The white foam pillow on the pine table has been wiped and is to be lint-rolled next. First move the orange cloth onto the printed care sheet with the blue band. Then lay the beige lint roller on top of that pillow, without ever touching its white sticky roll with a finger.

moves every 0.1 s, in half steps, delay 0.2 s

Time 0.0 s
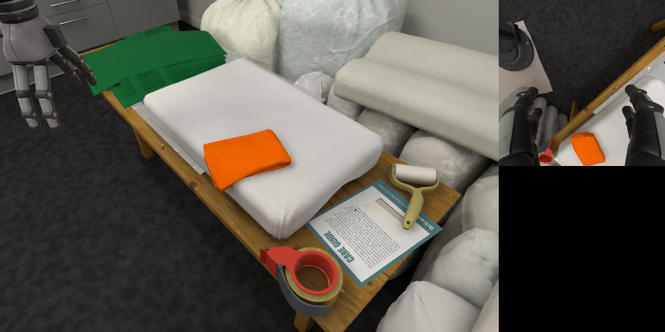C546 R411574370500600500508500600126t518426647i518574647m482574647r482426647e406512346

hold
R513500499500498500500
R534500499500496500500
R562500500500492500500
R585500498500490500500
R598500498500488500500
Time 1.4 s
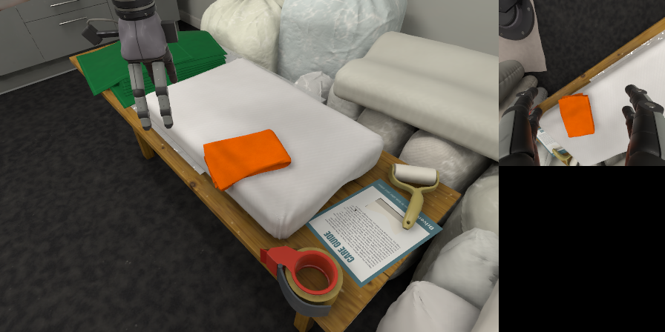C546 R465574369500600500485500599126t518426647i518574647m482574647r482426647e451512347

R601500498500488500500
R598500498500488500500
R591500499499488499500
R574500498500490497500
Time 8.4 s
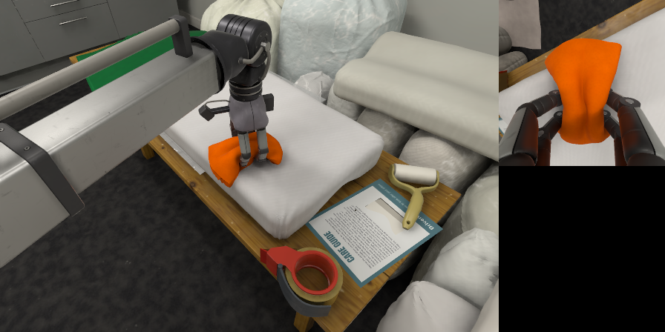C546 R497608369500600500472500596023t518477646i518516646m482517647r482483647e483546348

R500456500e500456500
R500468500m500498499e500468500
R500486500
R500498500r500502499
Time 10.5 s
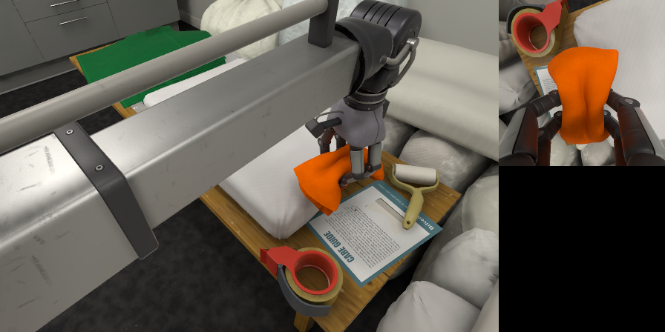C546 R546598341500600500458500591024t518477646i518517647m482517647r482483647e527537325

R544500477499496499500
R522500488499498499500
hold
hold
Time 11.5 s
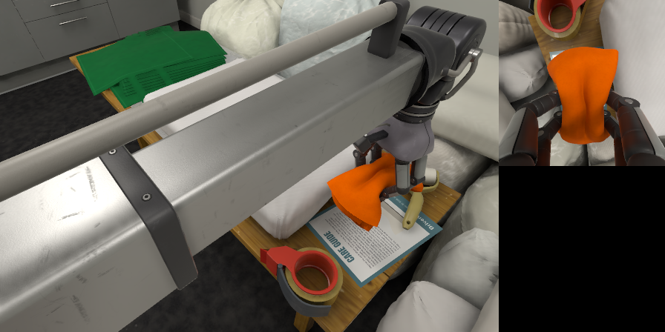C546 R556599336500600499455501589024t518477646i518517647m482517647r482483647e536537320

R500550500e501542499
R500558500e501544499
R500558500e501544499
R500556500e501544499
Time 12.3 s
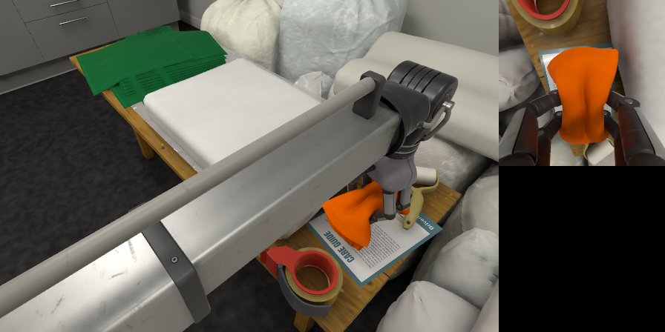C546 R556618336500600499455501589024t518477646i518517647m482517647r482483647e536556320

R500530500e501530499
hold
hold
hold
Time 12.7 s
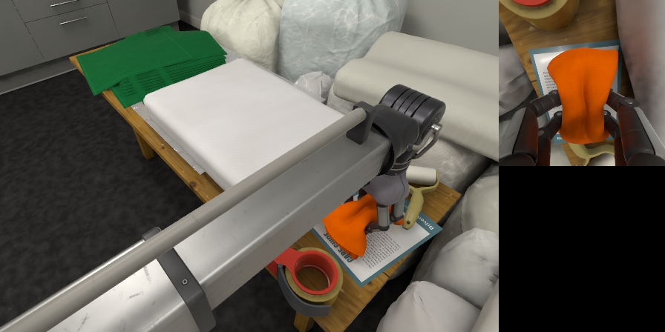C546 R556624336500600499455501589024t518477646i518517647m482517647r482483647e536563320

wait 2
R500508500e501508499
R500524500e501524499
R500538500e501538499
R500542500e501542499
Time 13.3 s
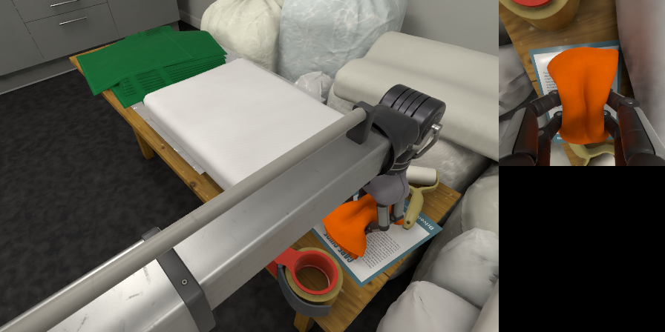C546 R556626336500600499455501589024t518477646i518517647m482517647r482483647e536565320

R500530500e500530500
R500512500e500514500
hold
hold
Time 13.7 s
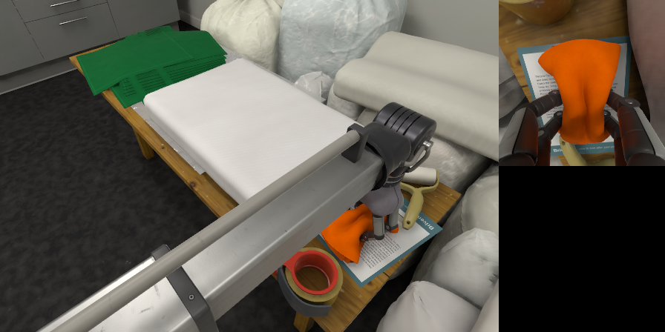C546 R556633336500600499455501589024t518477646i518517647m482517647r482483647e536571320

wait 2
Rt500496501i500504501m500503501r500498501
Rt500483502i500520502m500519502r500481502
Rt500470501i500536501m500535501r500465501
Rt500471499i500536498m500536498r500464498
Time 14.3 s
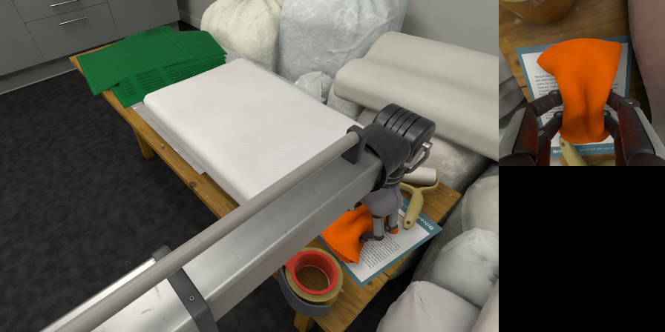C546 R556632336500600499455501589028t518474647i518519648m482519648r482481647e536571320

Rm500524497
Ri500511498r500488498
hold
hold
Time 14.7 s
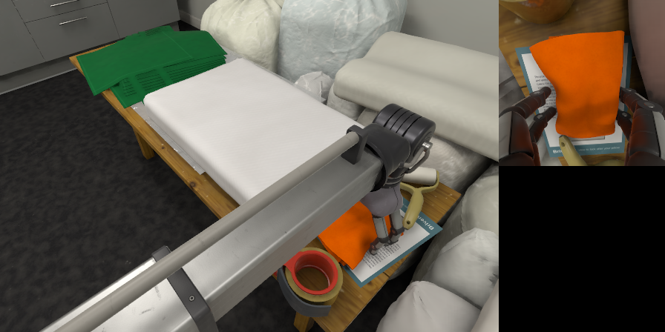C546 R556632336500600499455501589098t518443647i518557647m482557647r482444647e536571320

hold
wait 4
R500490500e501490499
R500472500e501472499
R500454500e501460499
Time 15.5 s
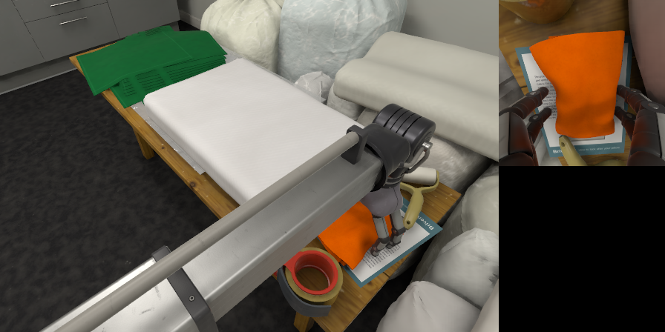C546 R556632336500600499455501589100t518442647i518558647m482558646r482442647e536570320

R500448500e501454499
R500448500e500456500
R500454500e500456500
R500468500e500468500
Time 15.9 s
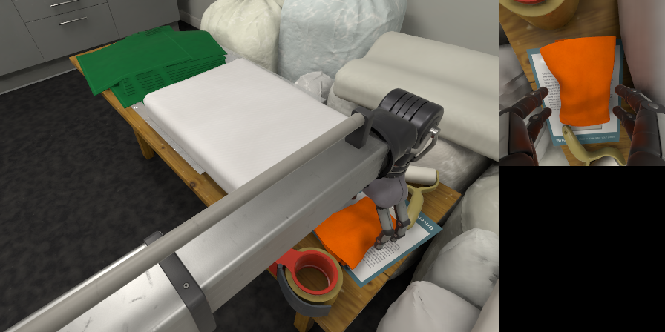C546 R556622336500600499455501589100t518442647i518558647m482558646r482442647e536561320

hold
hold
hold
hold
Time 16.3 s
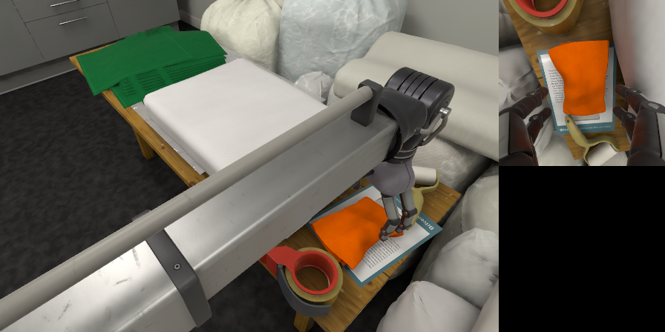C546 R556618336500600499455501589100t518442647i518558647m482558646r482442647e536556320

R518500508501490501500t500504500i500499500m500498500r500501500
R538500515501480501500t500510500i500493500m500492500r500507500
R557500521500472500500t500513500i500489500m500487500r500512500
R567500526500468500500t500509500i500489500m500487500r500512500
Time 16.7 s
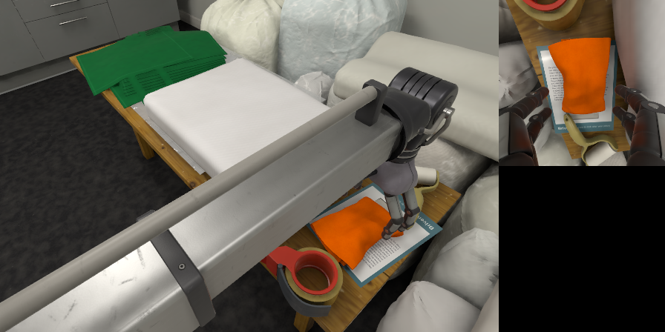C546 R560618337500600500449500586094t518447647i518556647m482555646r482444647e540557322

R574500528500464500500i500488500m500488500r500512500
R571500528500464500500t500502500i500488500m500488500r500512500
R568500527501464499500t500504500i500488500m500488500r500512500
R570500526501466499500t500506500i500490500m500495500r500510500
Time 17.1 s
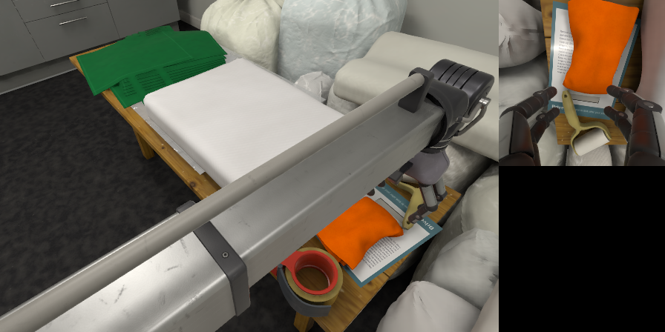C546 R575618343500600500428500570070t518456647i518541647m482540646r482459647e555557328

R557500521500472500500t500509500i500495500m500495500r500505500
R542500516500480500500t500501500m500498500
R521500508501488499500t500504500i500492499m500491499r500508499
Ri500498500m500499500r500502500
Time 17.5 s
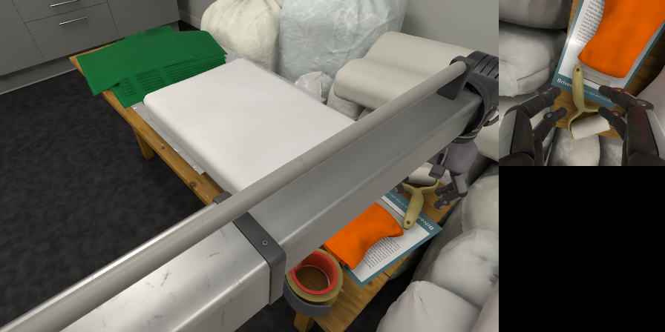C546 R588618348500600500415500552054t518462647i518533647m482532646r482468647e567557333

R500500500500500500500t500505500
R500500500t500501500i500501500m500501500r500499500
Rt500504499i500494499m500494499r500506499
R499510499t500503500i500501500m500501500r500499500e499510499
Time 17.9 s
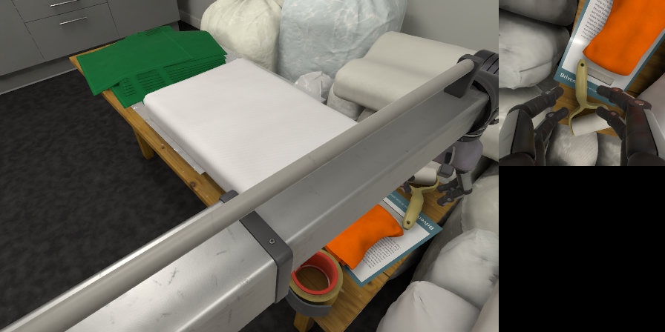C546 R588618348500600500414500551048t518466647i518530647m482530646r482470647e568557333

R500526500e500526500
R500544500e500538500
R500550500e500544500
R500550500e500546500
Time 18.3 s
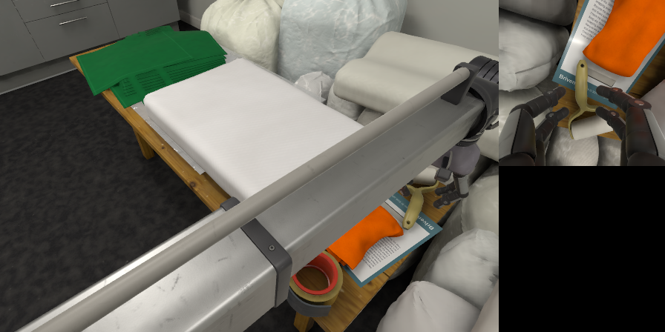C546 R588623348500600500414500551045t518469647i518530647m482530646r482470647e568561333

R500542500e500542500
R500526500e500526500
R500506500
hold
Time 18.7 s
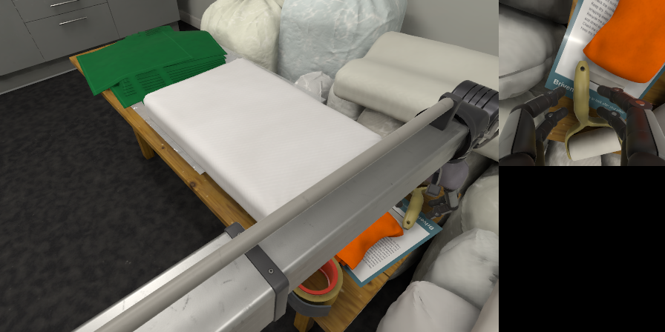C546 R588632348500600500414500551046t518469647i518531647m482531646r482470647e568570333

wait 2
Rt500504500i500497500m500497500r500503500
Rt500505500i500495500m500496500r500505500
Rt500505500i500495500m500496500
Rt500505500i500495500m500496500r500505500
